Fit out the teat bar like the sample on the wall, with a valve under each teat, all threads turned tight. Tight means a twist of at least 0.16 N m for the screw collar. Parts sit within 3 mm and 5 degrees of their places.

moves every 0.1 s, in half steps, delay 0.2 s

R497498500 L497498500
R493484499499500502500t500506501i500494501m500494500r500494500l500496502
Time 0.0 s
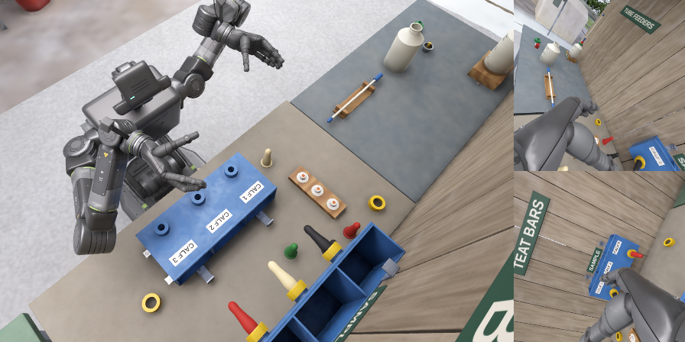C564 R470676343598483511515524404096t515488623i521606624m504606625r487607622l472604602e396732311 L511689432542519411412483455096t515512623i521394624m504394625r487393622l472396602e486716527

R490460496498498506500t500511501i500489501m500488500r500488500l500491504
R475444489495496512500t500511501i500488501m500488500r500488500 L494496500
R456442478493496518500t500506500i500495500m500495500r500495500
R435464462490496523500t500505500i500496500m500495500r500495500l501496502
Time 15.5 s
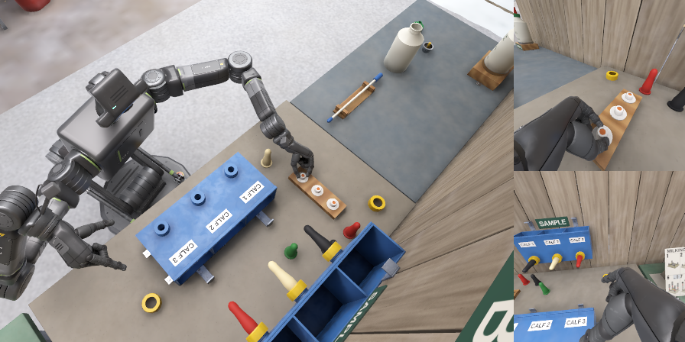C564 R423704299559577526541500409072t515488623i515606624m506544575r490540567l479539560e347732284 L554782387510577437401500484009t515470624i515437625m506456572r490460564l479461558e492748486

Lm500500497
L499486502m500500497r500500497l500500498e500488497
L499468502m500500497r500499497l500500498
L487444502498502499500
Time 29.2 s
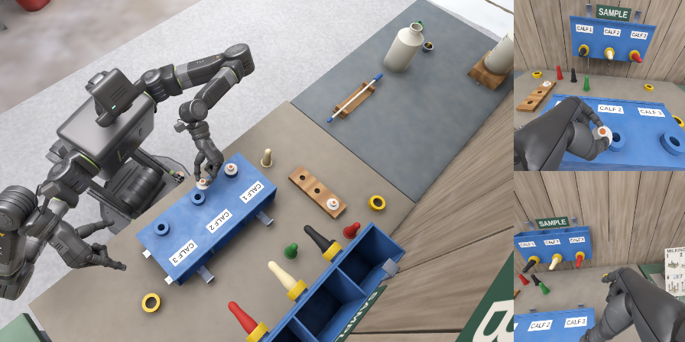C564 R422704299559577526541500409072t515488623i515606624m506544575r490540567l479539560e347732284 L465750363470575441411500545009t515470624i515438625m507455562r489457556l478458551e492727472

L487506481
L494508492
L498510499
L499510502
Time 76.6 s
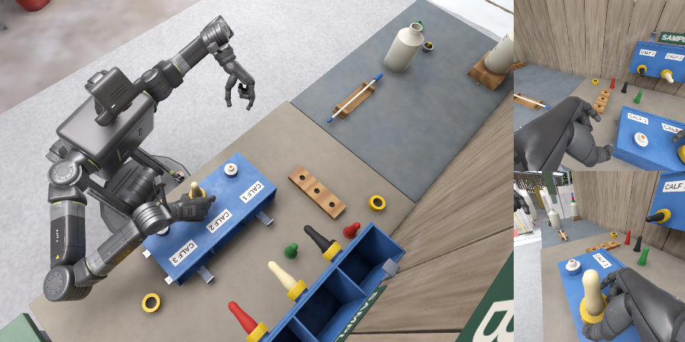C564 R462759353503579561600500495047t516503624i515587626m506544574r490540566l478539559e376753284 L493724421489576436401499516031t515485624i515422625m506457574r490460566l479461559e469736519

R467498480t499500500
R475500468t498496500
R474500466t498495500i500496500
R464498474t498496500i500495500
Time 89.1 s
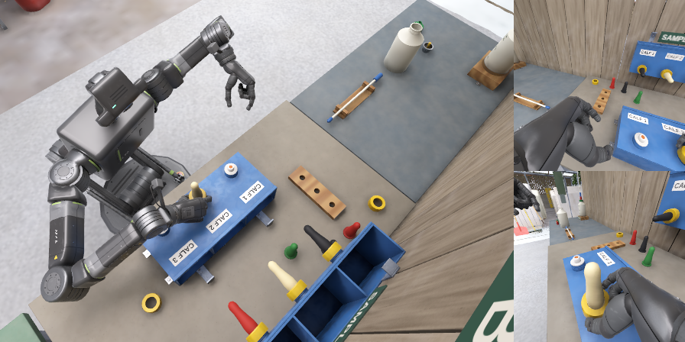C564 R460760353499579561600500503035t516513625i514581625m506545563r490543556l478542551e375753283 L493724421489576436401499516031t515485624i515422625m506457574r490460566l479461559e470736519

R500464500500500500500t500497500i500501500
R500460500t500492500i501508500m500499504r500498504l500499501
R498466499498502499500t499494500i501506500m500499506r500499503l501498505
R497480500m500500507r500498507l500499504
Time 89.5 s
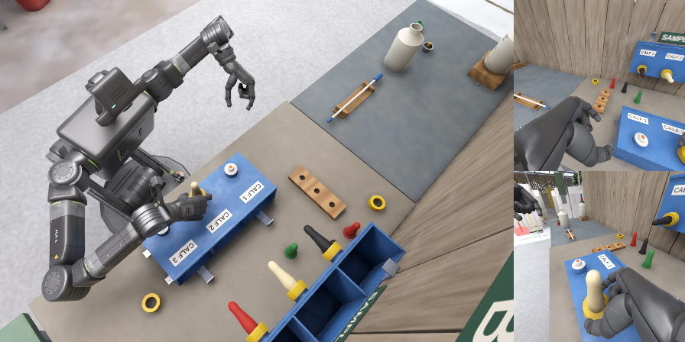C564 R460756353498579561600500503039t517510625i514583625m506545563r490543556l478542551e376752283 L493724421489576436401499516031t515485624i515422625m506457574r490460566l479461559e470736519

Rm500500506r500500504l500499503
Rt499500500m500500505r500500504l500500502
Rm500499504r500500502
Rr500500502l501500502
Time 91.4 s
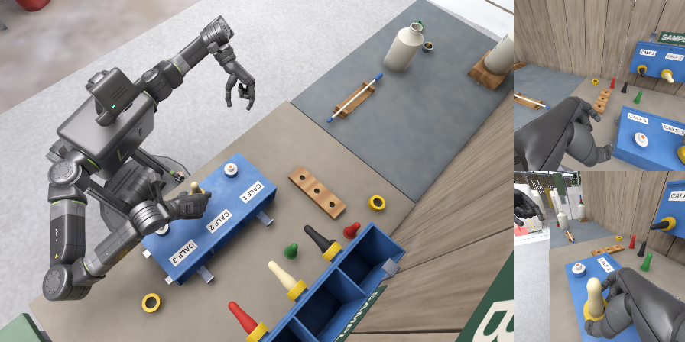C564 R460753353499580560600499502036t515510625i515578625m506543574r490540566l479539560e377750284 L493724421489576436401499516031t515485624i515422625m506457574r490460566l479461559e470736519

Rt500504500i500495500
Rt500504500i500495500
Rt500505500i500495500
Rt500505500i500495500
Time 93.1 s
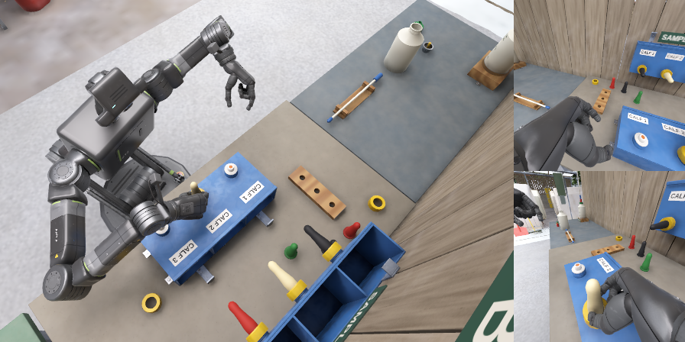C564 R461753353499580560600499502016t515523625i516564625m507543569r490540561l479539555e377750284 L493724421489576436401499516031t515485624i515422625m506457574r490460566l479461559e470736519

Rt500504499i500496499m500500499r500500499
Rt500499500i500499500m500500502r500500501l500500501
Ri500501500m500500502
Rt500498500i500502500
Rt500498500i500502500r500500501
Rt500497500i500502500
Rt500493500i500510500m500500502r500500502l500500502
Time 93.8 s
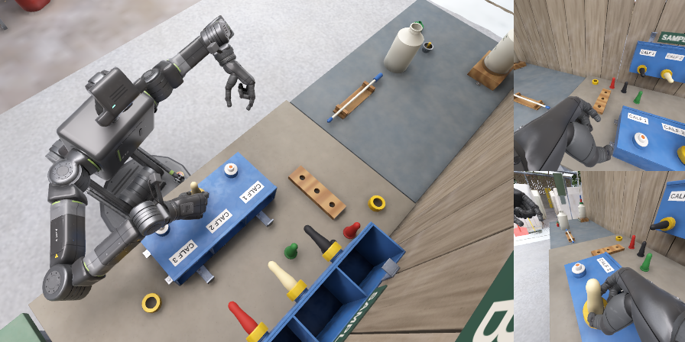C564 R461753353499580560600499502019t515521625i515567626m507543569r491540560l479539555e377750284 L493724421489576436401499516031t515485624i515422625m506457574r490460566l479461559e470736519

Rt500489500i500515500
Rt500485500i500518500m500500504r500500502l501499502
Rt500490500m500500504r500500502l500500502
hold
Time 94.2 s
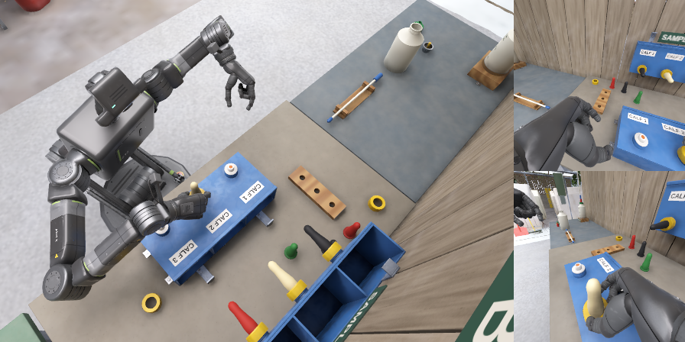C564 R461753353499580560600499502033t515512625i515579626m507543570r491540562l478539556e377750284 L493724421489576436401499516031t515485624i515422625m506457574r490460566l479461559e470736519

Rt500499500r500500502l500500502
hold
Rr499500502
Ri499501500
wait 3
R497508500e494500498
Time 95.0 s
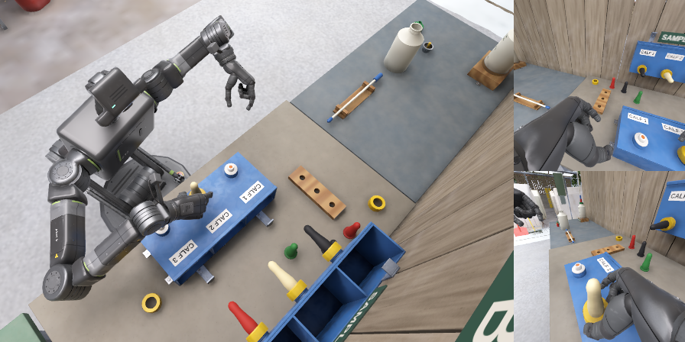C564 R461753353499580560600499502046t515505625i515588626m507543574r490540566l479539559e377750284 L493724421489576436401499516031t515485624i515422625m506457574r490460566l479461559e470736519

R496524499502498501500e491508498
R496536499e487516497
R496536499
R494526500
hold
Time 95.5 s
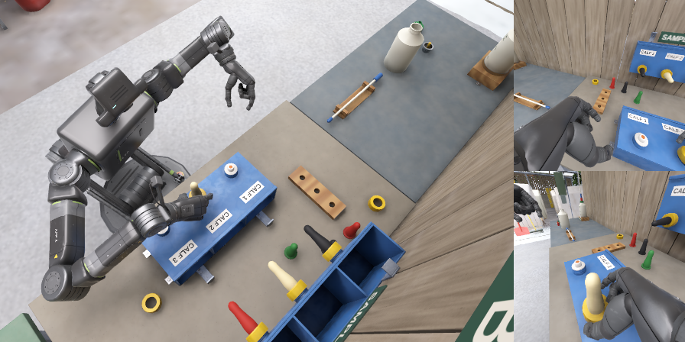C564 R460757353498579561600500503046t515505625i515588626m507543574r490540566l479539559e376751283 L493724421489576436401499516031t515485624i515422625m506457574r490460566l479461559e470736519

R497500500
hold
hold
R487496502501508498500
R476494503501516498500
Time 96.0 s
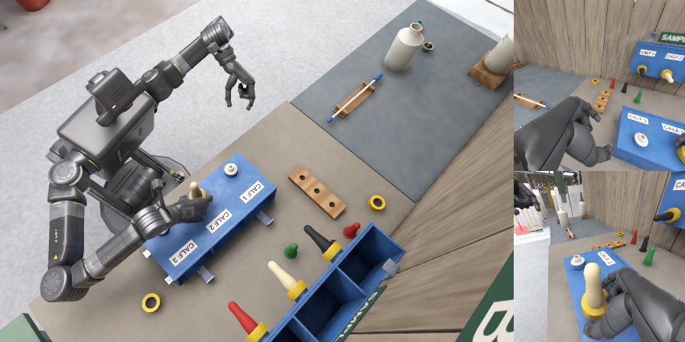C564 R460760353498579561600500503046t515505625i515588626m507543574r490540566l479539559e375753283 L493724421489576436401499516031t515485624i515422625m506457574r490460566l479461559e470736519

R474494490500514500500
R480496474500506500500
R478500465i500496500
R471500467i500493500
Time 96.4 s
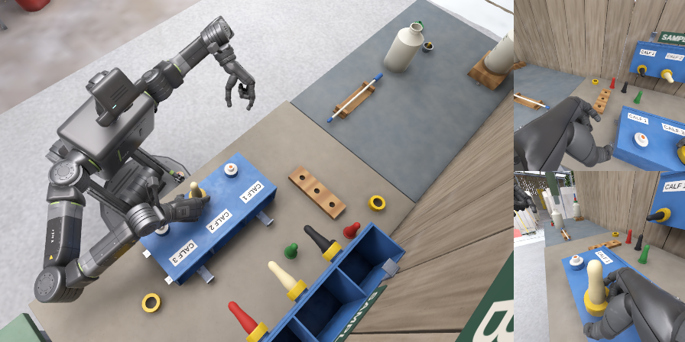C564 R458760353502579561600499497047t515505625i514591626m507543574r490540566l479539559e370752282 L493724421489576436401499516031t515485624i515422625m506457574r490460566l479461559e470736519

R462500477
R466500484i501492500
R511500475i501491501
R566500467i502491501
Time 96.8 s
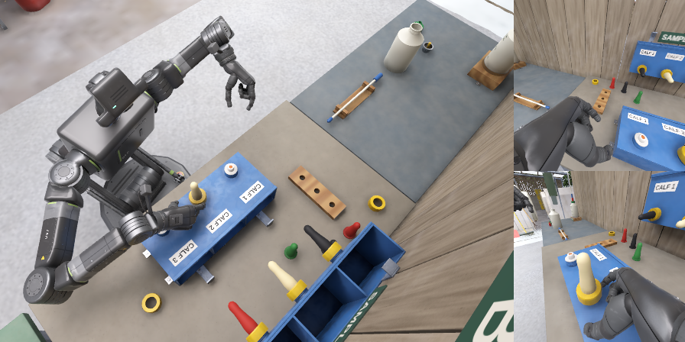C564 R453760346504579561600499495048t515505625i514593625m507543574r490540566l479539559e363752282 L493724421489576436401499516031t515485624i515422625m506457574r490460566l479461559e470736519

R603500486i501498500e593500509
R600500516i500503500
R552496529
R496498523i499503500
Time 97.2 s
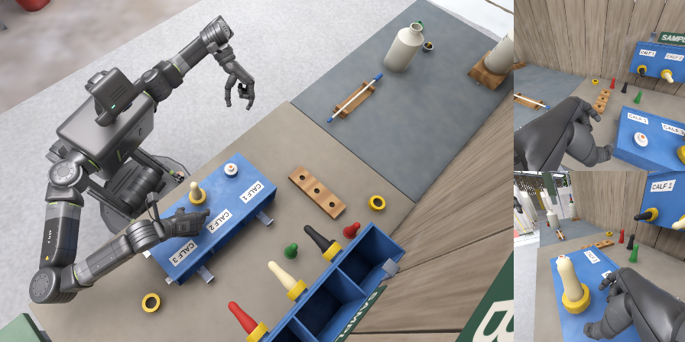C564 R462760342503579562600500496044t515505625i516584626m507543574r490540566l479539559e370753282 L493724421489576437401499516031t515485624i515422625m506457574r490460566l479461559e470736519

R465498522t503503500
R462500531i500501500
R473498540t506500500
R482498545t507500500
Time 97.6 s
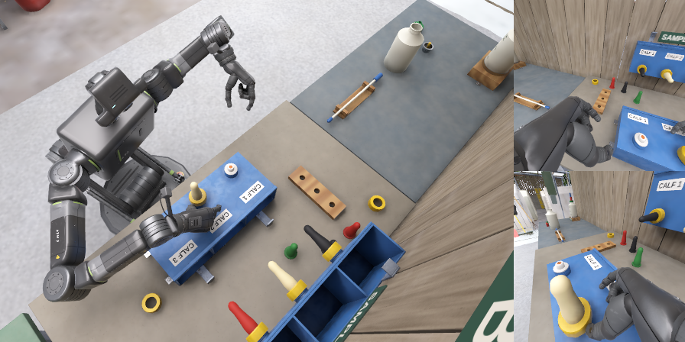C564 R466760346503579561600500496044t511506624i515588625m507543574r490540566l479539559e376753283 L493724421489576437401499517031t515485624i515422625m506457574r490460566l479461559e469736519

R481496534t508502501
R478498516t508504501
R482498503t505504500
Rt499501500
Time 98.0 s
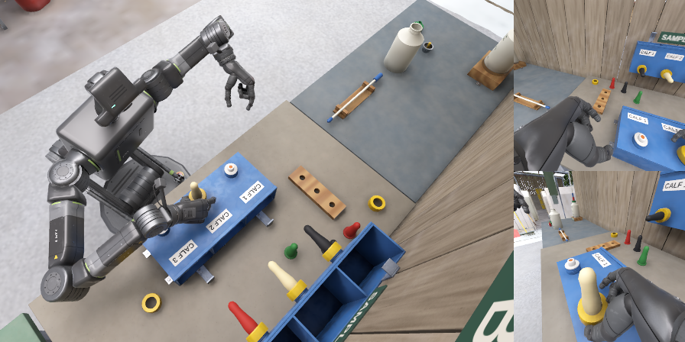C564 R462760353503579561600500496048t515503624i515588625m507543574r490540566l479539559e375752283 L493724421489576436401499516031t515485624i515422625m506457574r490460566l479461559e469736519

Rt497499500
R497498500
Rt498499500
Rt499504500i500495500
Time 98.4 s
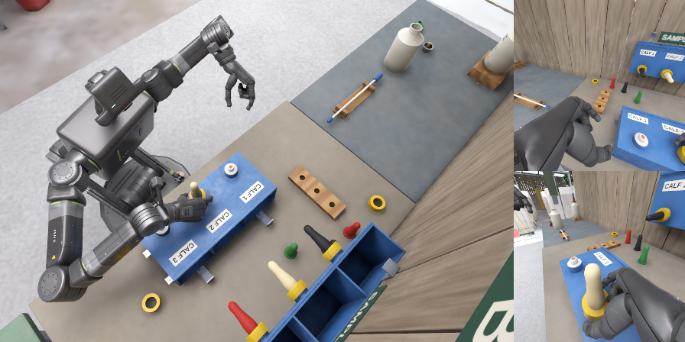C564 R460760353503579561600500496045t517506624i515588625m507543574r490540566l479539559e373752283 L493724421489576436401499516031t515485624i515422625m506457574r490460566l479461559e469736519

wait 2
Rt500504500i500495500
Ri500495500
Rt500504500i500495500
Rt500503500i500501500
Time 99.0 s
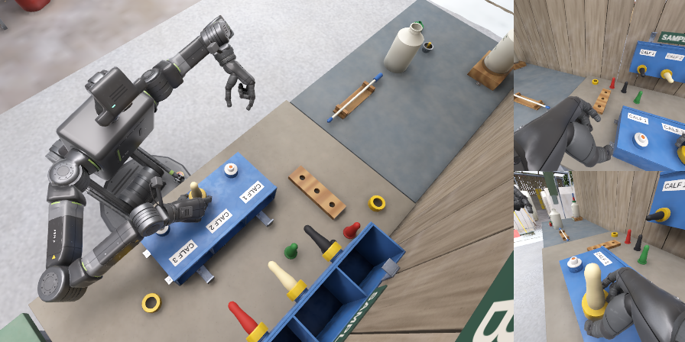C564 R460760353503579561600500496037t515510625i515582625m507543574r490540566l479539559e373752283 L493724421489576436401499516031t515485624i515422625m506457574r490460566l479461559e470736519

Ri500496500
Rt500512499i501486499m500500498r500501498l500501498
Rt501522497i502476496m500500497r500500497l501500497
R496498499500508500500t502525495i503473494m500500497l501501497
R494498500500522500500t502527495i503472494m500500497r500500497l501501497
R493498499500532500500m500500497r500500497
R493498499500536500500m500500497l500500498
R493498499500538500500t505526495m500500497r500501497l500500498
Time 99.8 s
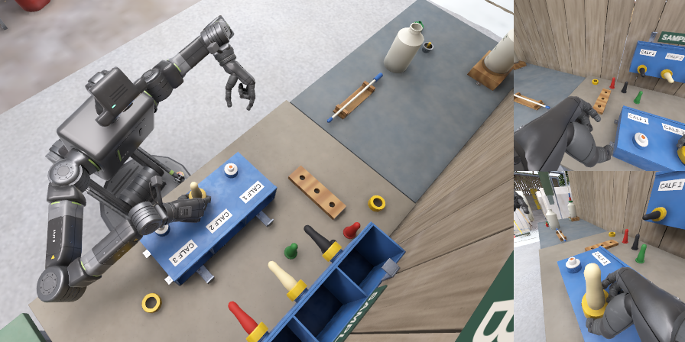C564 R460760353506579561599500489033t514514624i516579626m507543571r490540563l479540556e372752283 L493724421489576436401499516031t515485624i515422625m506457574r490460566l479461559e469736519

R493498499498540499500e500480500
R493498502498540499500i502472493m500500497r500501497l500501498
R493498502500540500500
R493496502500538500500
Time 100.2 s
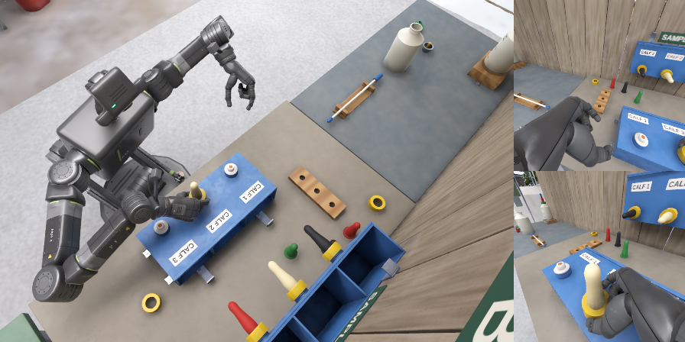C564 R460760353521579557594500465033t515514624i516580626m507543567r490541559l478540554e371749282 L493724421489576436401499516031t515485624i515422625m506457574r490460566l479461559e469736519

R493498502500536500500m500501498r500501498l500501498
R493498502500536500500
R493498502500538500500
R494498500500540500500t508526495m500501499r500502499e548476512
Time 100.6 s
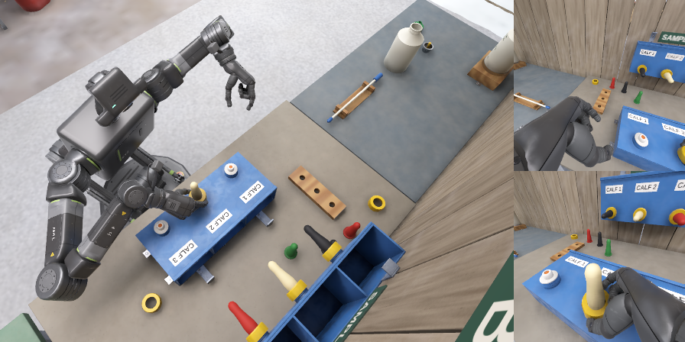C564 R460760353535579550582500442033t513514624i516579626m507544565r490541557l478541552e376746283 L493724421489576436401499516031t515485624i515422625m506457574r490460566l479461559e470736519

R493498499500542500500
R491498498498536499500t512525496
R491496495
hold
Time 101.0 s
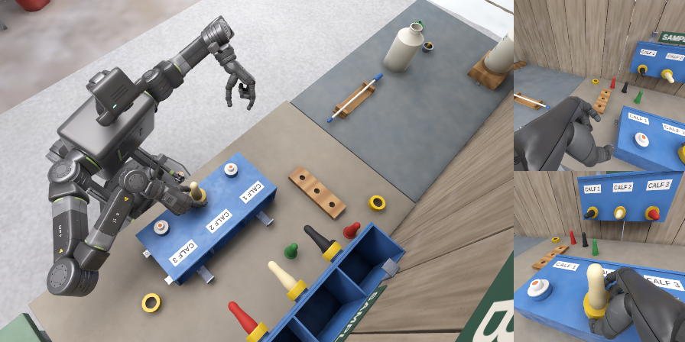C564 R460760354544579542568501427032t510515624i518580626m507545563r490543556l478542551e385742286 L493725422489576436401499516031t515485624i515422625m506457574r490460566l479461559e470736519

Rt514525496
hold
Rt509520497i500478496
Rt503507499i499493499
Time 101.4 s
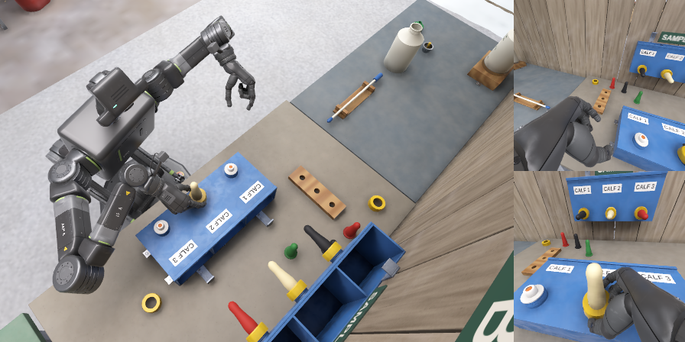C564 R459761354549579537560500420033t512514624i518580626m507545563r490543556l478542550e387741287 L493724421489576436401499516031t515485624i515422625m506457574r490460566l479461559e470736519

R495494496t499500500i500501500
R495492496t500499500i500501500
R497490497t500499500i500502500
R494484498t500498500i500502500
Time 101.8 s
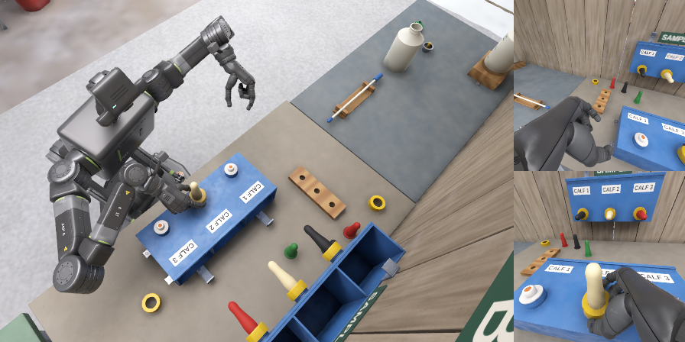C564 R459760353550579536559500419035t512513624i518581626m507545563r490543556l478542550e388740287 L493724421489576436401499517031t515485624i515422625m506457574r490460566l479461559e470736519

R491474495t501494500i500506500m500499502r500499501l500499501
R475454483t502489500i499509500m500499505r500499502l501497503
R457438470501500498500t503492500i498507499m500498507r500498506l500499504
R436428458t502496500i497503499m500499507r500499504l501499503e414474480
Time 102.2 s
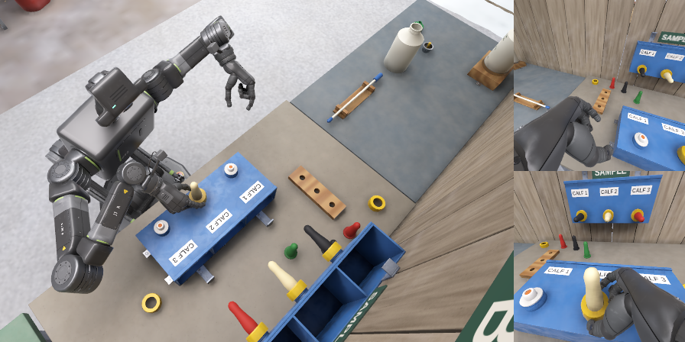C564 R459757353550579535558500419039t512510624i518584626m507545563r490543556l478542551e387739287 L493724421489576436401499516031t515485624i515422625m506457574r490460566l479461559e470736519

R423428449501498498500m500500506r500498507l501500506
R415430445501498498500r500499505
R414434444501498498500m500500503
R412436442501498498500r500500502l500500502
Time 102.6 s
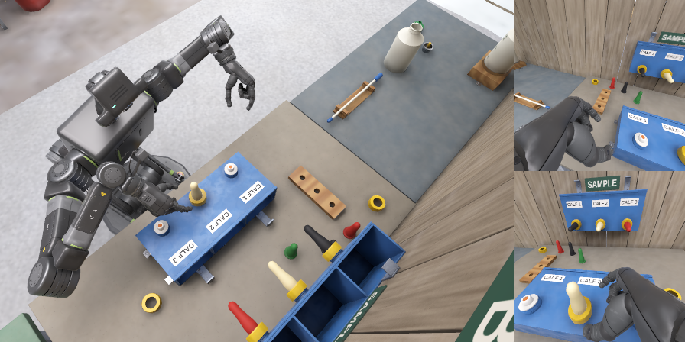C564 R448744345551578536558500419049t515502624i515590625m507543571r490541561l479539555e372734284 L493724421489576436401499517031t515485624i515422625m506457574r490460566l479461559e470736519

R411440441501498498500
R414446444501498498500
R423452449501498498500
R442462460
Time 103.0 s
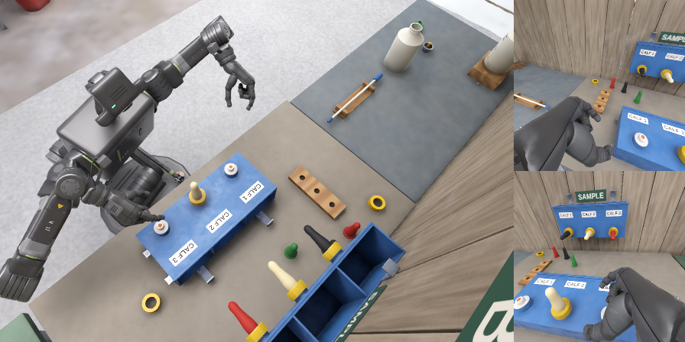C564 R431732333551577537559500419049t515502624i515590625m507543574r490540566l479539559e349736283 L493724421489576436401499516031t515485624i515422625m506457574r490460566l479461559e470736519

R461476474
R481488489
R493494496
hold
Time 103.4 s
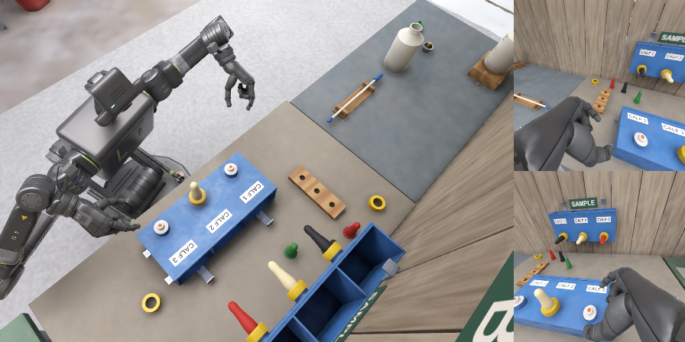C564 R419724325552577538560500420049t515502624i515590625m507543574r490540566l479539560e335740286 L493724421489576436401499516031t515485624i515422625m506457574r490460566l479461559e470736519

R499498502
hold
hold
B500501499
B500506493
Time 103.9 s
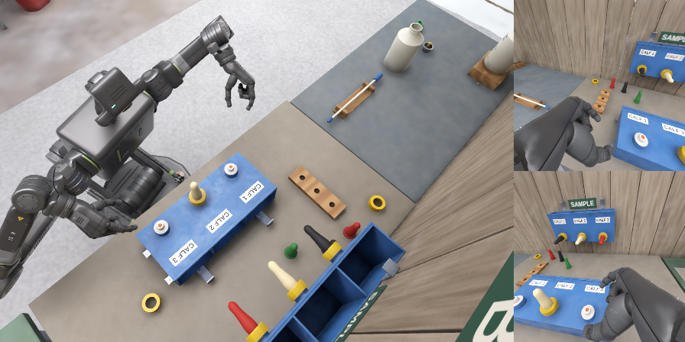C564 R418724324551577538560500420049t515502624i515590625m507543574r490540566l479539560e334740286 L493724421489576436401499516031t515485624i515422625m506457574r490460566l479461559e470736519

B500517481
B500531466
B501543452
B502552442
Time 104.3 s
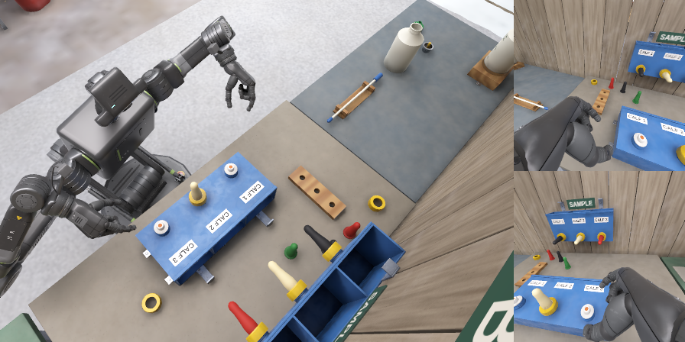C564 R416724325552576538558500419049t515502624i515590625m507543574r490540566l479539560e332740289 L494724420488577437402499519031t515485624i515422625m506457574r490460566l479461559e473736519

B503560433
B503564427
B504567423
B504567424
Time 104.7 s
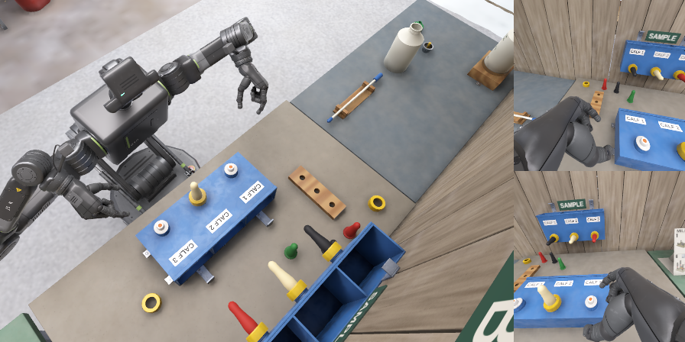C564 R412724336558577528545500411049t515502624i515590625m507543574r490540566l479539560e323739313 L503724418478576439406499534031t515485624i515422625m506457574r490460566l479461559e498736518

B503565428
B503559433
B502551442
B502542452
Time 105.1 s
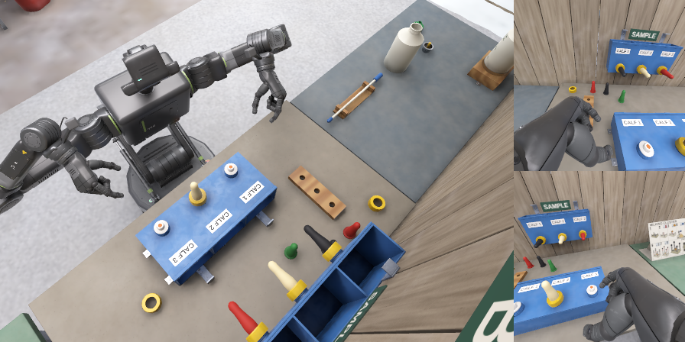C564 R408724351562577515524500403049t515502624i515590625m507543574r490540566l479539560e316740348 L515724411465576446416499554031t515485624i515422625m506457574r490460566l479461559e532736510

B501530466
B500518479
hold
hold
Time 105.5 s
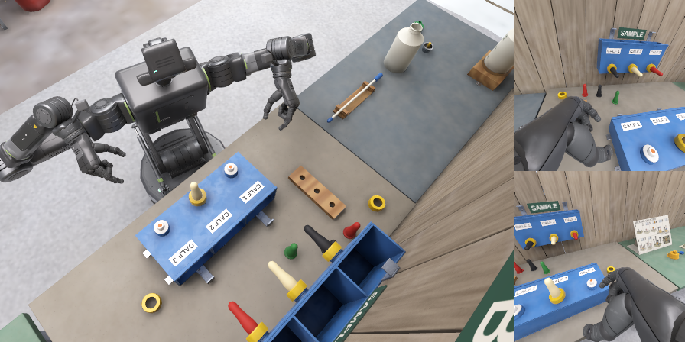C564 R407724362564577506510500400049t515502624i515590625m507543574r490540566l479539560e315740372 L522724405457576451424499565031t515485624i515422625m506457574r490460566l479461559e552736500

L496496502498500499500
hold
L503500503
hold
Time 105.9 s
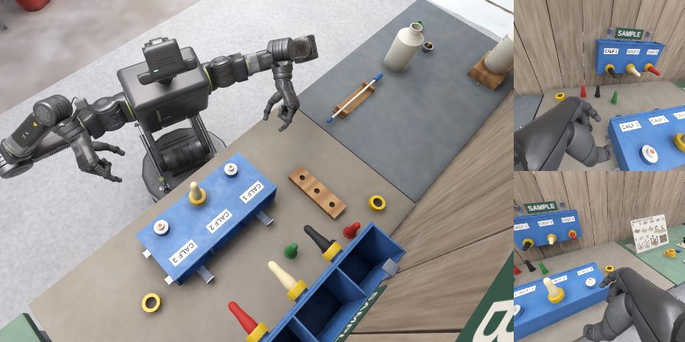C564 R406724362564577505508500400049t515502624i515590625m507543574r490540566l479539560e315740374 L521724404457576452425500566031t515485624i515422625m506457574r490460566l479461559e554736500

hold
hold
L515508489500498500500
L536518473500494500500
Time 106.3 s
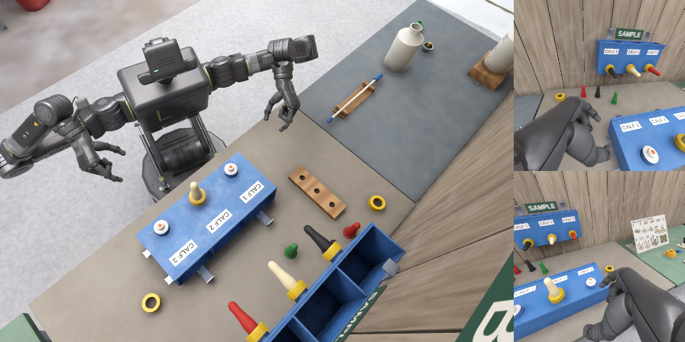C564 R407724362564577505508500400049t515502624i515590625m507543574r490540566l479539560e315740374 L522724404457576452425500566031t515485624i515422625m506457574r490460566l479461559e554736500

L562532456500488500500
L576538444499484502500
L582546439499482502500
L584546438497478500500
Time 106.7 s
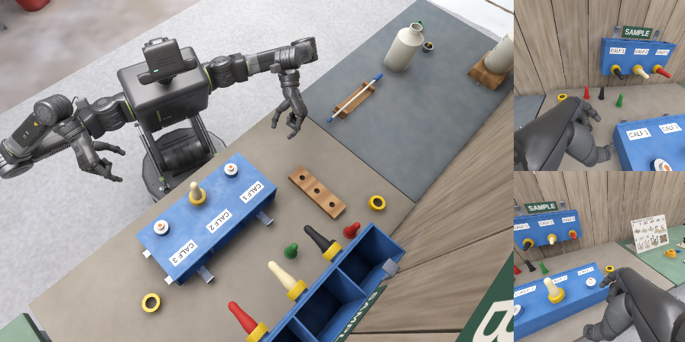C564 R407724362564577505508500400049t515502624i515590625m507543574r490540566l479539560e315740374 L530729398460576450422500562031t515485624i515422625m506457574r490460566l479461559e554737499

L585548436498474499500
L585548436497472500500e506502468
L585550436497472500500
L586550437497472500500
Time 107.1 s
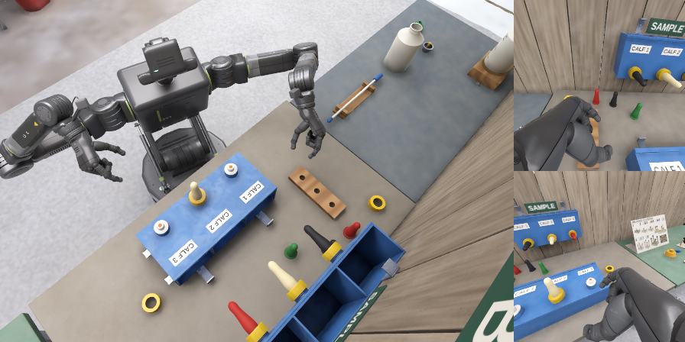C564 R407724362564577505508500400049t515502624i515590625m507543574r490540566l479539560e315740374 L548739385467576444413499550031t515485624i515422625m506457574r490460566l479461559e556740494

L584552438497470500500
L584552438497470500500
L581552438498472499500
L581554438498472499500
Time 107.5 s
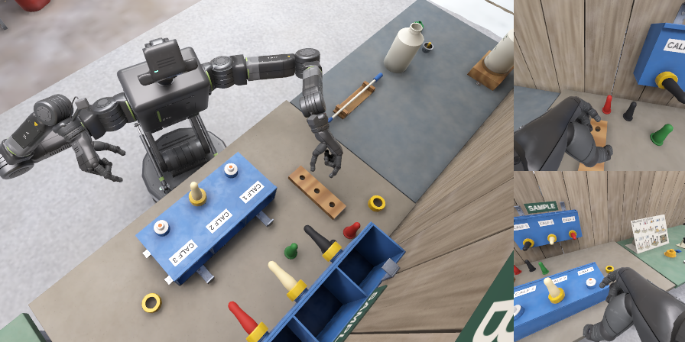C564 R407724362564577505508500400049t515502624i515590625m507543574r490540566l479539560e316740373 L566750372478575437405499532031t515485624i515422625m506457574r490460566l479461559e557741486

L581558438497474500500
L579560439497476500500e494512434
L574562442498480499500e491512434
L563558452498482499500
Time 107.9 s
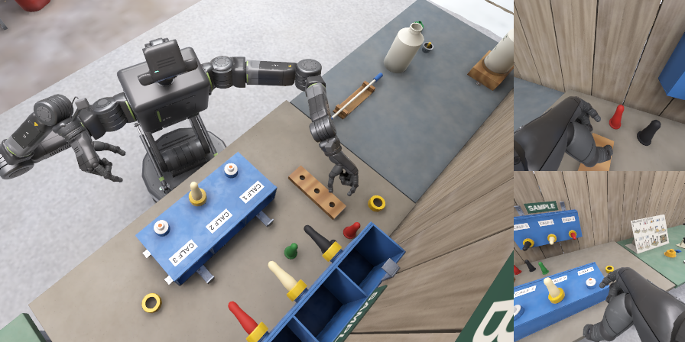C564 R407724362564577505508500400049t515502624i515590625m507543574r490540566l479539560e316740374 L583761359489574434401499516031t515485624i515422625m506457574r490460566l479461559e557743474

L543552466498488499500
L524536481498492499500
L510518495
hold
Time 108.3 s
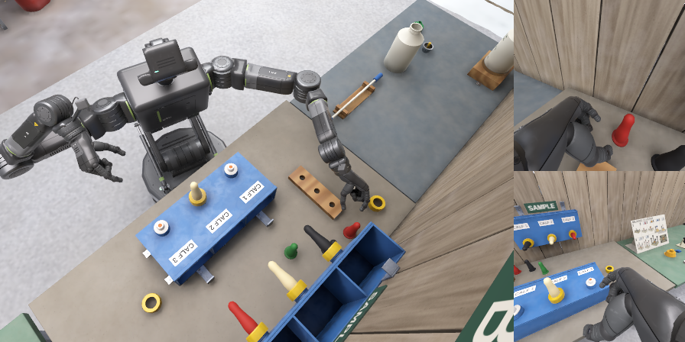C564 R407724362564577505508500400049t515502624i515590625m507543574r490540566l479539560e315740374 L594773351496574433400500506031t515485624i515422625m506457574r490460566l479461559e555746462

L499498502
hold
hold
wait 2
L499496502
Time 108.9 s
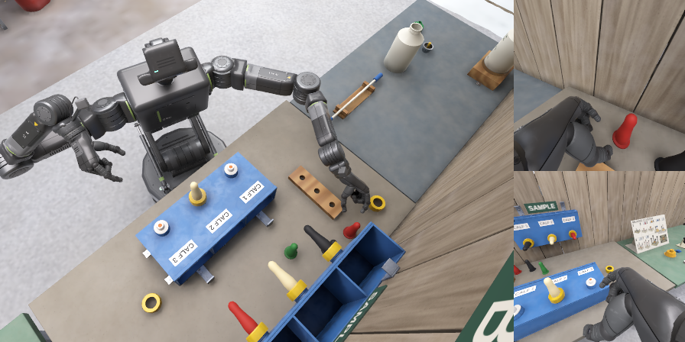C564 R407724362564577505508500400049t515502624i515590625m507543574r490540566l479539560e315740374 L595775350497574433400500505031t515485624i515422625m506457574r490460566l479461559e555747461

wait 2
L499502480
L496508459
L493516441497500500500
L493518441
L495518454
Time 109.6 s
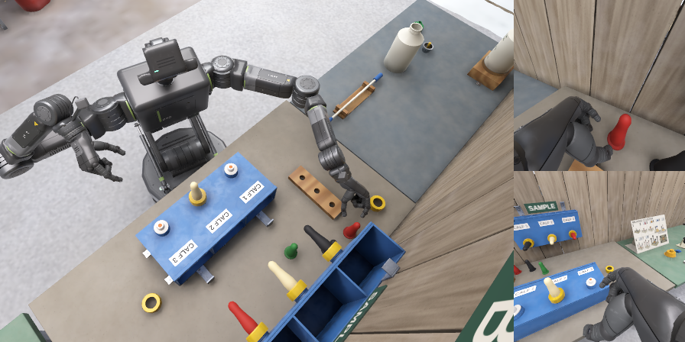C564 R407724362564577505508500400049t515502624i515590625m507543574r490540566l479539560e315740374 L595776345497574433400500505031t515485624i515422625m506457574r490460566l479461559e554748457

L498516469
L499514483
L498510490
L498504499
